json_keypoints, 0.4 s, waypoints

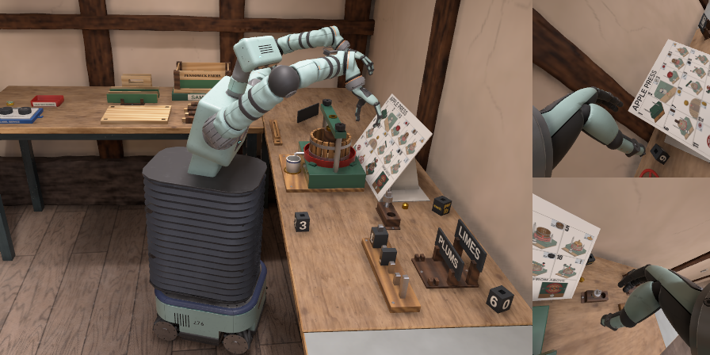R 583 -96 1085, -1 -1 -100, 89 -45 0, 54, tips 13 6 104, 17 73 105, 3 73 105. L 538 360 1111, 33 -9 -94, -91 24 -34, 71, tips 13 3 105, 18 -81 105, 3 -81 105. Base. Camera 561 -1702 1689, -17 87 -47, 98 21 3
{"right": {"points": [583.2, -95.4, 1205.5, 549.4, -79.5, 1085.6, 615.8, -112.6, 1085.4], "thumb": [12.6, 6.0, 104.5], "index": [17.4, 72.7, 105.4], "middle": [3.3, 72.8, 105.4]}, "left": {"points": [498.5, 371.2, 1223.9, 496.6, 370.8, 1095.6, 579.7, 349.2, 1126.9], "thumb": [12.6, 2.8, 104.6], "index": [17.6, -81.0, 105.5], "middle": [3.0, -81.2, 105.4]}, "base": [0.0, 0.0, 0.000]}

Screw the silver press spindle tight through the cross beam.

{"right": {"points": [644.0, -138.0, 1180.1, 606.5, -137.2, 1060.2, 681.1, -138.6, 1060.1], "thumb": [12.1, 5.2, 104.4], "index": [17.4, 72.9, 105.4], "middle": [3.2, 73.0, 105.4]}, "left": {"points": [498.7, 371.2, 1223.7, 496.6, 370.9, 1095.3, 579.9, 349.2, 1126.7], "thumb": [13.1, 3.2, 104.3], "index": [17.5, -80.5, 105.4], "middle": [3.1, -80.8, 105.4]}, "base": [-0.1, -0.1, 0.000]}
